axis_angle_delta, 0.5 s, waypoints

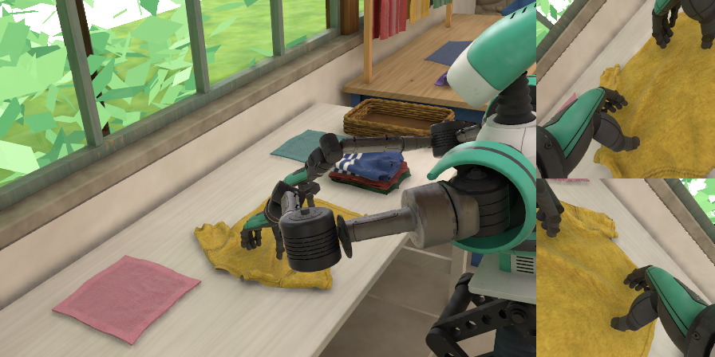R 612 -93 36, -1 -1 -100, 99 16 -1, 71, tips 15 4 125, 21 90 126, 4 90 125, -12 90 122, -28 92 108. L 576 109 36, 0 -1 -100, -97 25 0, 68, tips 15 -8 125, 21 -90 126, 4 -91 125, -13 -90 122, -28 -91 108. Base. Camera -167 1159 880, 51 -73 -45, -84 -54 -7

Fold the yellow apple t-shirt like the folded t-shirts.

right position: 0.0 0.0 -1.6; rotation: 0.37 -0.90 -0.23 0.3; gripper: 7.2; thumb: 0.0 0.0 0.0; index: 0.0 0.0 0.0; middle: 0.0 0.0 0.0; ring: 0.0 -0.1 0.0; little: 0.0 0.0 0.0
left position: 0.0 0.0 -1.4; rotation: -0.24 -0.97 0.03 0.2; gripper: 7.1; thumb: 0.0 0.4 0.0; index: 0.0 0.1 0.0; middle: 0.0 0.0 0.0; ring: 0.0 0.0 0.0; little: 0.0 -0.1 0.0
base: 0.0 0.0 0.0
